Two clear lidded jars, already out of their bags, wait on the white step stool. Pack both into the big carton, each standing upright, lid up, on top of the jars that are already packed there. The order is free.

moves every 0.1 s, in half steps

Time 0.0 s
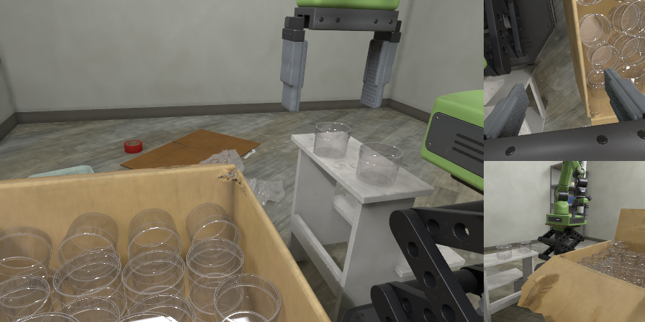C524 R526525347500600500404500473094e563412345

R502498499
R510500509500508500500
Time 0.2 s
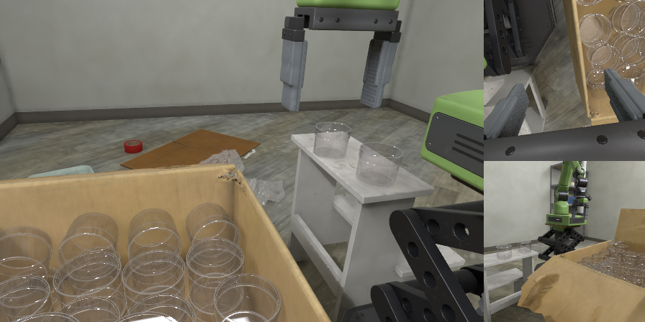C524 R526525347500600500404500473094e563412345

R520502527498520501500
R536506546496534499500
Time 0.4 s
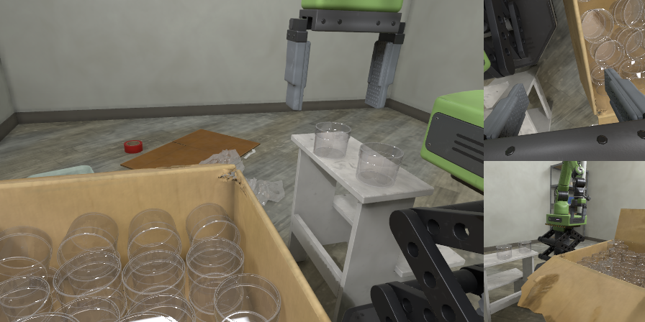C524 R528525351500600499402500482094e564412347

R548510561494548500500
R554514568491556499500
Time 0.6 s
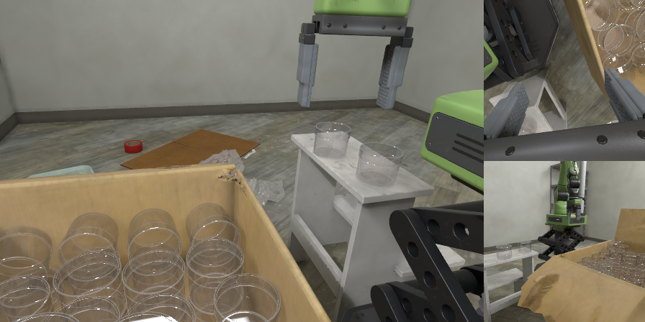C524 R533527357500600497400500500094e565412350

R557516569487556500500
R557520569486556503500
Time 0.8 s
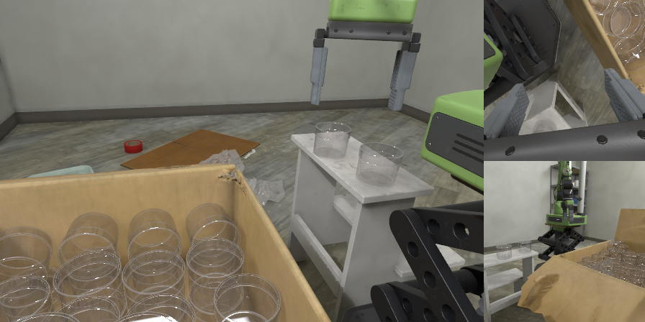C524 R539529364499600492402500520094e566412356

R558522566487556505500
R559526562485556505500
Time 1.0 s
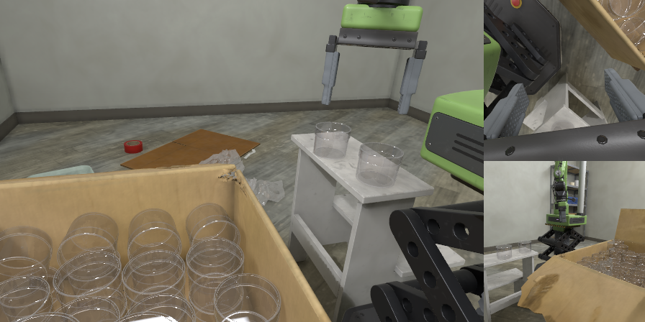C524 R545531371495599488408500539094e568413362

R559528562484558508500
R556530561484556510500
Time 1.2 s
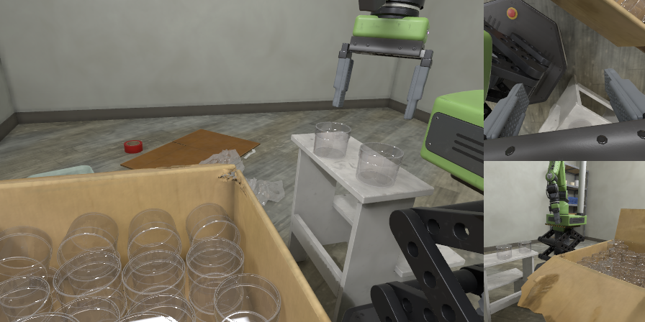C524 R551535378489598484418500557094e570415370

R556532561485556512500
R557534558486556516500
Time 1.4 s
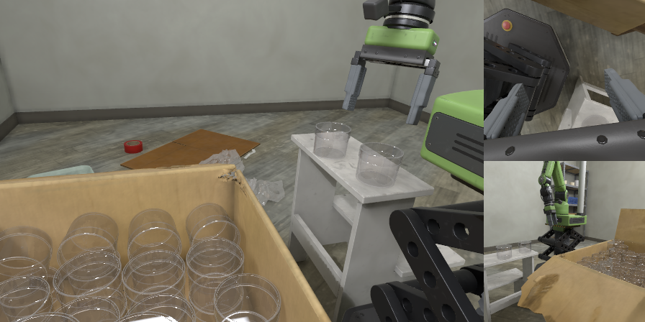C524 R556538384481597482431500572094e573418379

R557536558487558517500
R557536556488556519500
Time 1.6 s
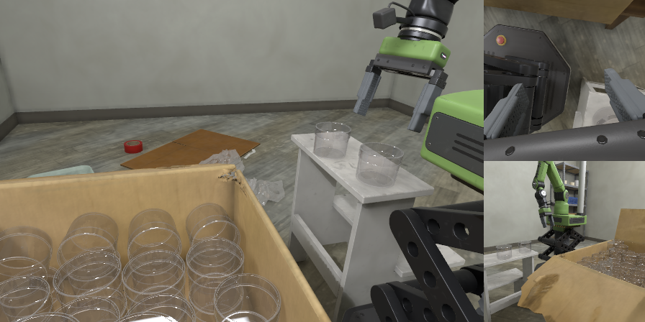C524 R562542389471594482447500585094e578423389

R557538556489556521500
R557540556491556522500
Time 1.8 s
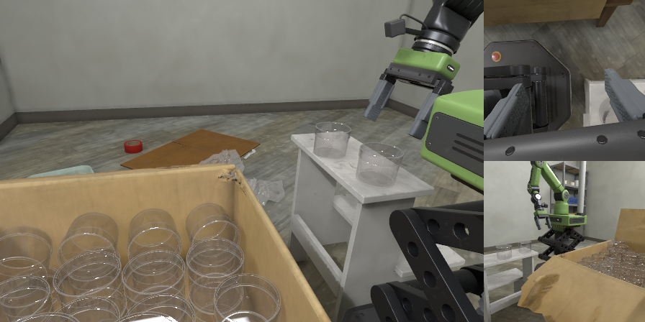C524 R568546395461591485465500594094e586429399

R557542556494558524500
R557542556496558525500
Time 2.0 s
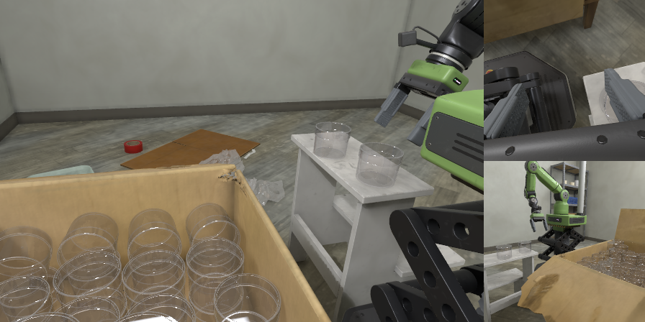C524 R573551401452587492485500599094e597436407

R558544554499556528500
R558546554502556529500
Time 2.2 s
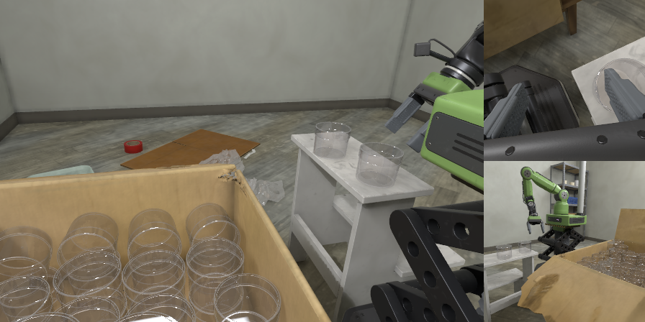C524 R579556407443582503505500600094e610445413

R558546554504556528500
R557544552506554528500e625608504
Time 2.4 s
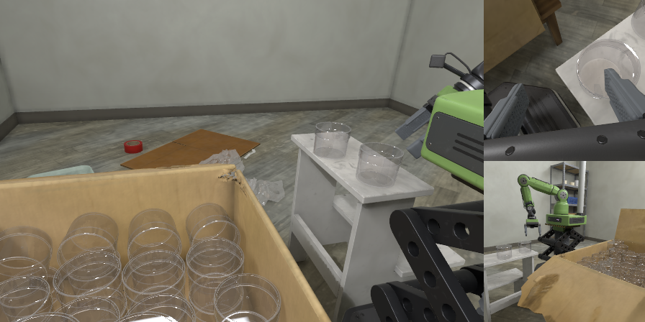C524 R585561412437576516524500597094e624456415

R553540547509550524500
R543534536509540520500
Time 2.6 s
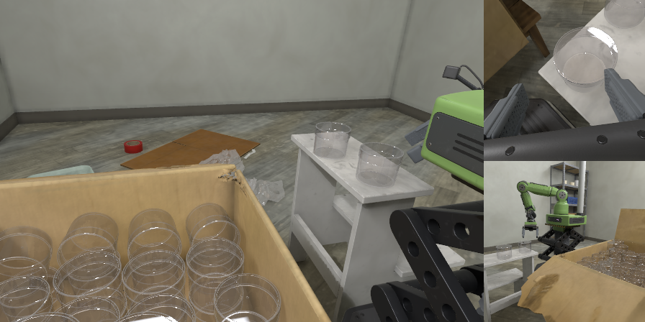C524 R591565417435570529541500591094e635466414

R531524527507530514500
R516514515505518509500
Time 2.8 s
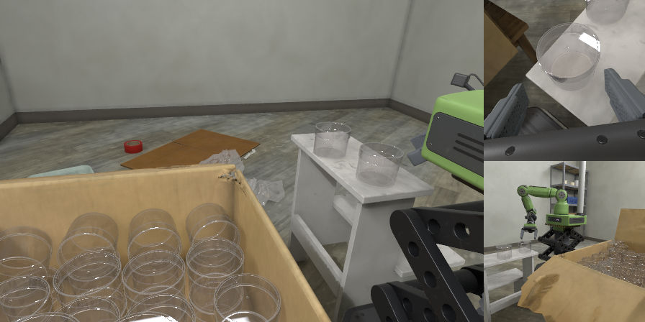C524 R593567419435566536549500587094e642473412

R506504506
hold
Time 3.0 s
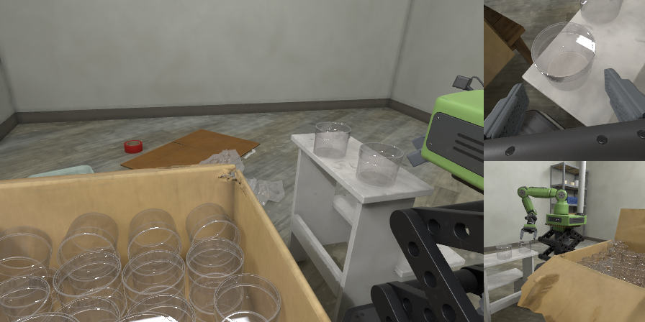C524 R594568420435565538550500586094e644476411

hold
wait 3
R499496496
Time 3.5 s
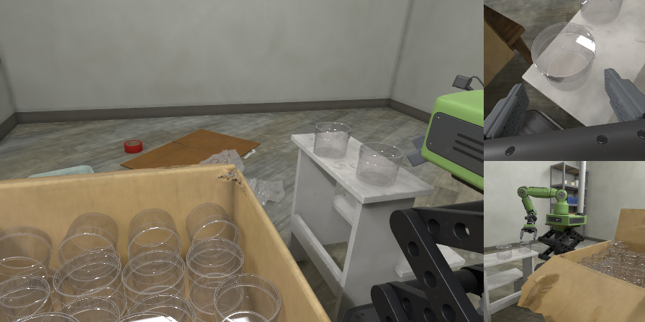C524 R594568420435566538550500586094e644475411

hold
hold
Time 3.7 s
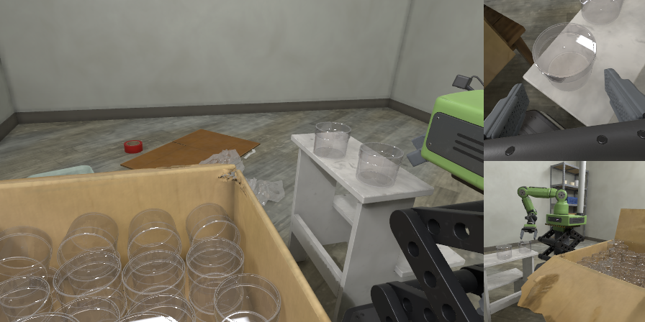C524 R593567419435566538550500586094e644475411

R500500500
R493514505
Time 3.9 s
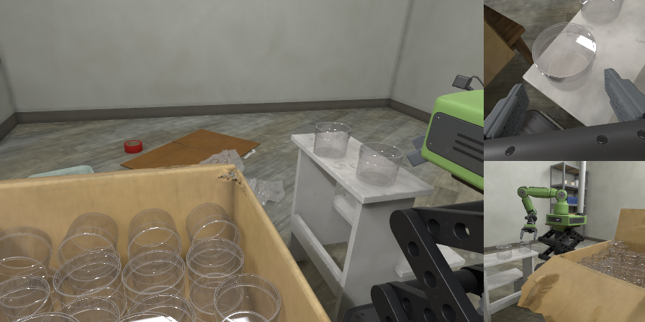C524 R593568420435566538550500586094e644475411

R485528512
R476540517
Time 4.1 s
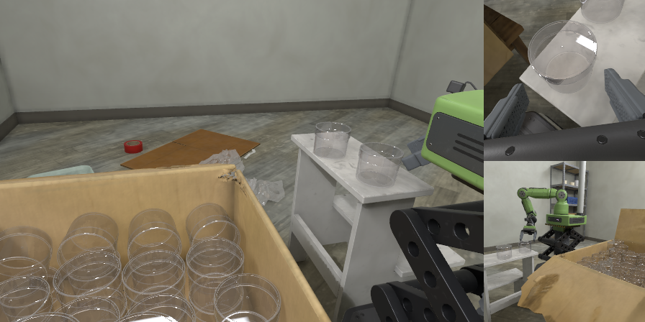C524 R592572421435565538550500587094e643478412

R471544519
R467542520
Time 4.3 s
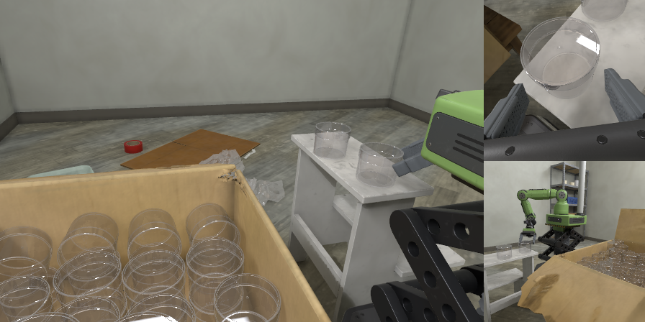C524 R588577423434565538550500587094e640483414

R463538520
R464534519
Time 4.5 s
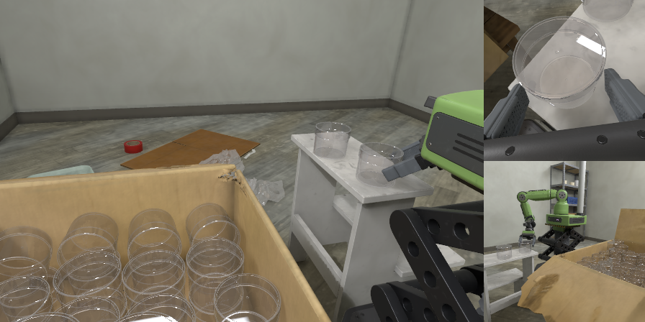C524 R584581426434565538550500587094e637486415

R469530515
R477522513
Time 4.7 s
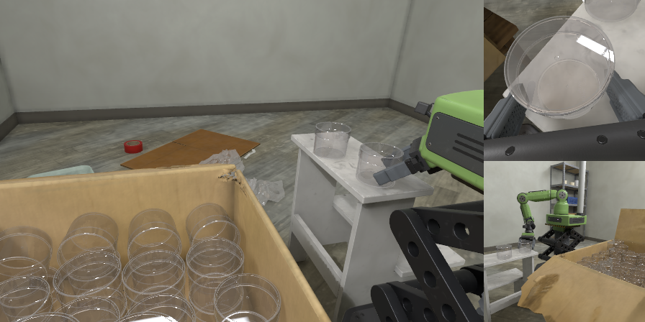C524 R581584427434565538550500587094e634489416

R483514511
hold
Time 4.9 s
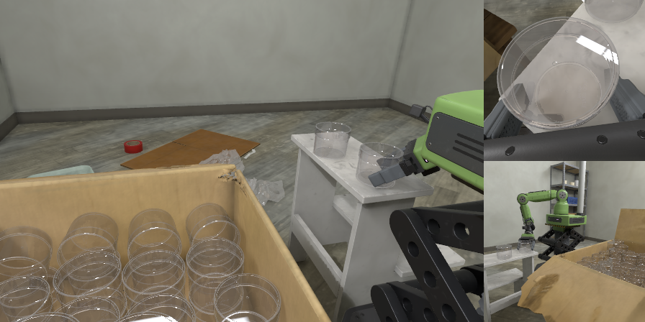C524 R580585428435565538550500587094e632491416

R496502501
hold
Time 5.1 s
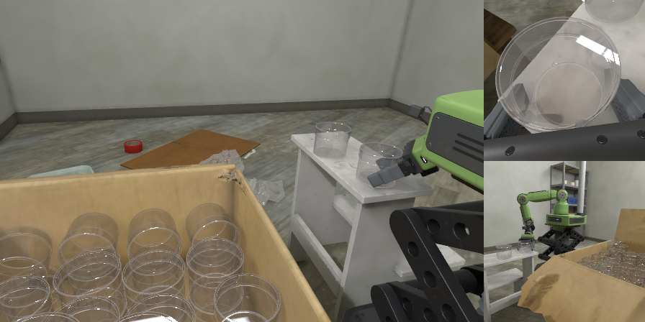C524 R580586429435566538550500587094e631491416

R499498498
R501496497500500500460
R502496499500500500460
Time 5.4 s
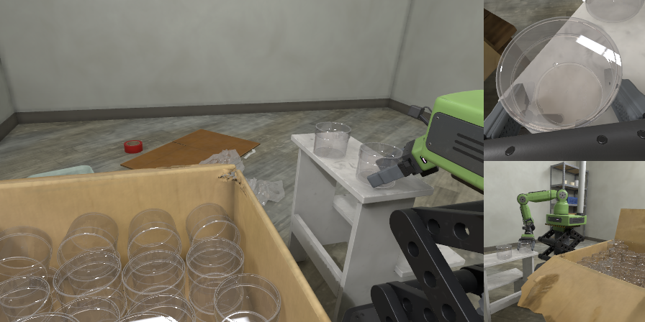C524 R580585428435566538550500587094e631491416

R502498499500500500460
hold
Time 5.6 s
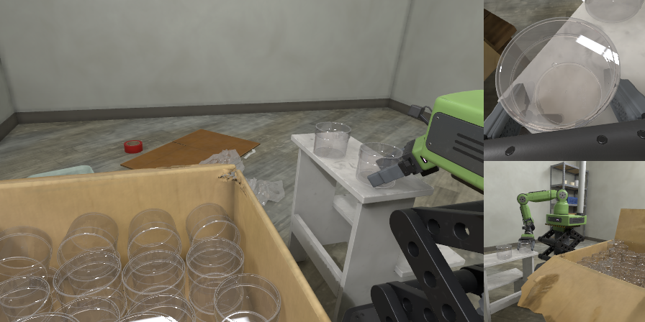C524 R580585429435566538550500587090e631491416

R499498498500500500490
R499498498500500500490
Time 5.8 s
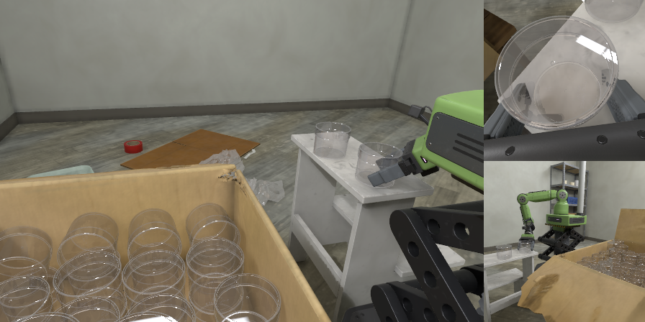C524 R580585428435566538550500586088e631491416

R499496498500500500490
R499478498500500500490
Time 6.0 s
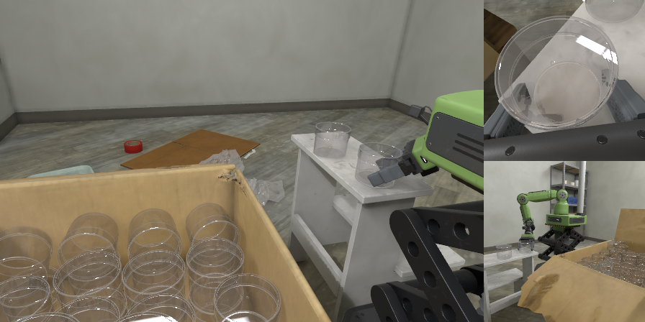C524 R580585428435566538550500586088e631491416

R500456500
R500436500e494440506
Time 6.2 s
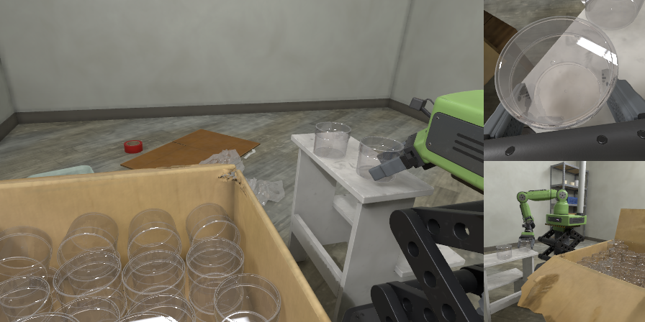C524 R580580428435566538550500586089e631487417

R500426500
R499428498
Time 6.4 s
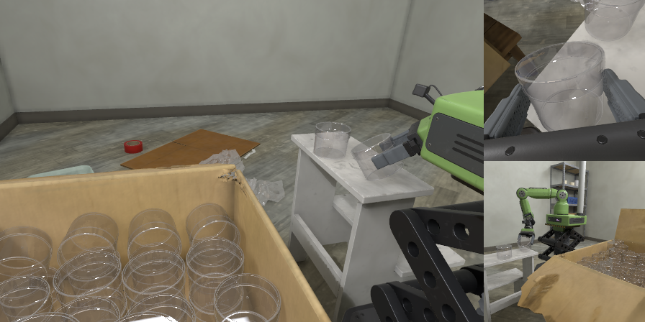C524 R580572428435566538550500586090e631480417

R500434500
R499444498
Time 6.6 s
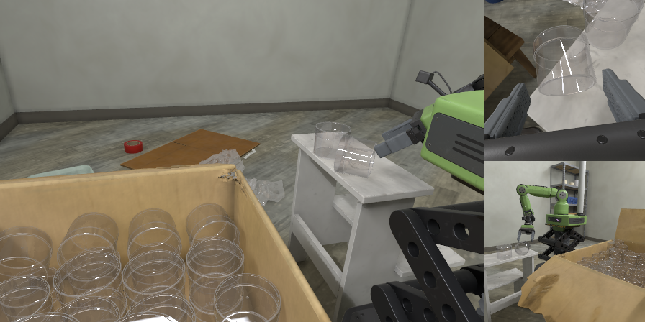C524 R580566428435566538550500586090e630473417

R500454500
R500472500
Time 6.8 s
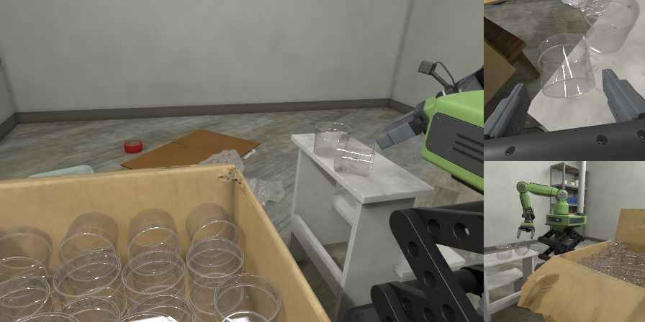C524 R580562429435566538550500586089e630468416

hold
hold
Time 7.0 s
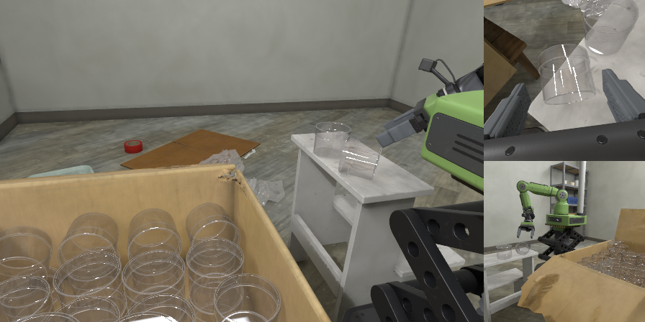C524 R580562428435566538550500586084e630467416

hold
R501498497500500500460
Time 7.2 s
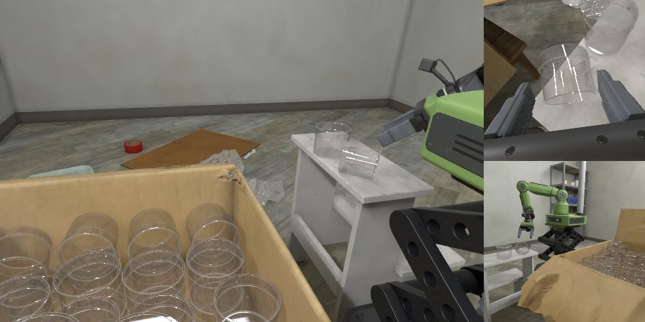C524 R580562429435566538550500586078e630467416

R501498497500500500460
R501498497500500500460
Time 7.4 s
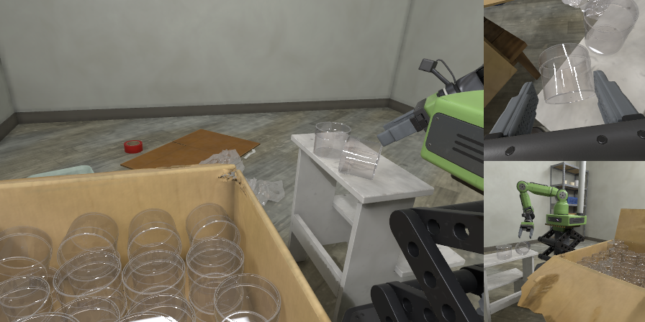C524 R580562428435566538550500586063e630467416

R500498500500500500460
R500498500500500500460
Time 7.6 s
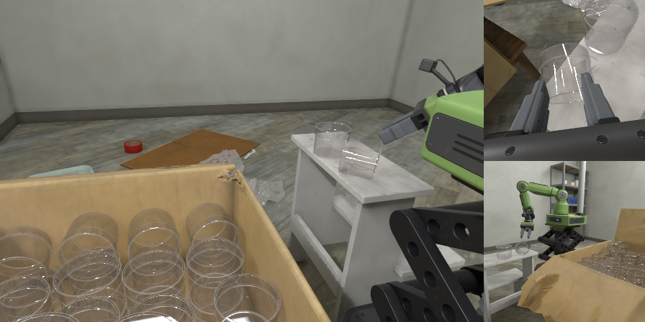C524 R580562428435566538550500586036e630467416

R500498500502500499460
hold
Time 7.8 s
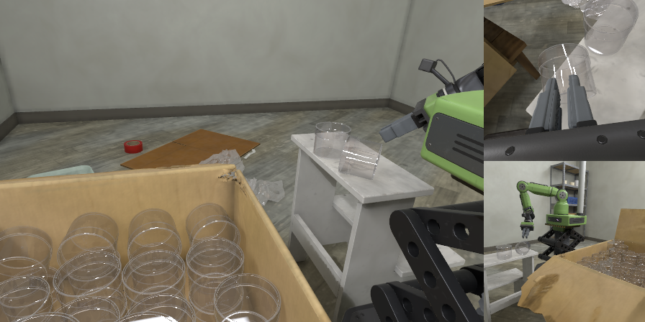C524 R580562428435566538550500586007e630467416

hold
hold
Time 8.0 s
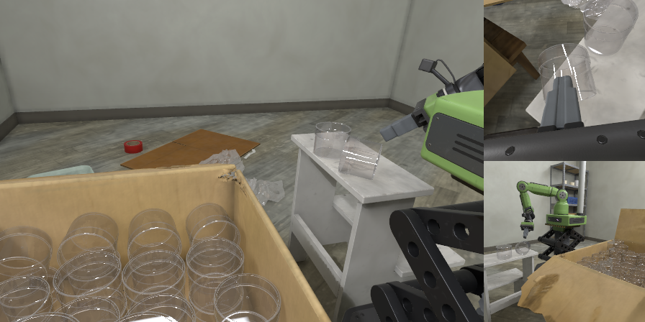C524 R580562428435566538550500586000e630467416

R496496499491500488540
R490492502484500474540
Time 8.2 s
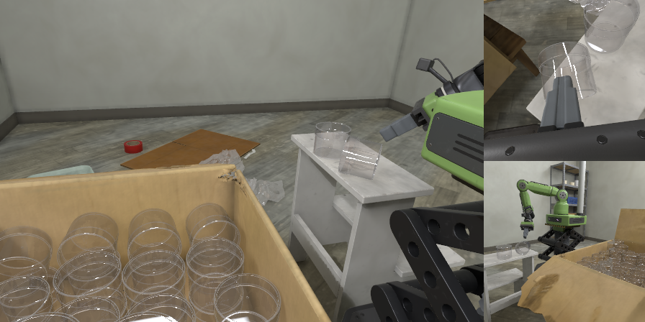C524 R579561429438570535550500587000e628465417

R485488505481498466540
R487490505481498464540
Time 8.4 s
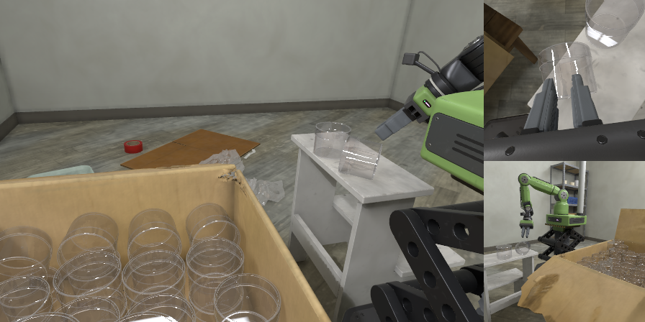C524 R578561429447579530549500587028e616456417

R488492507481500464540
R488494509481500464540
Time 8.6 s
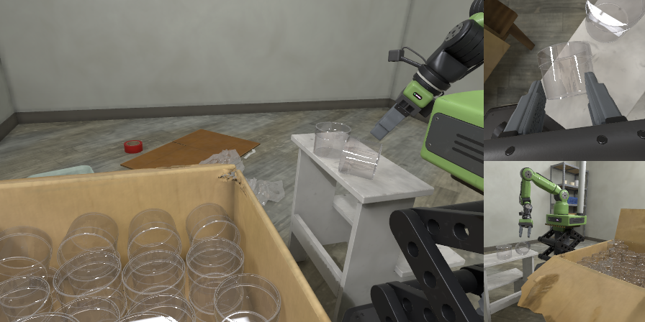C524 R576560430457587524549500587057e603448414

R488496509481500464540
R488496509481500464530
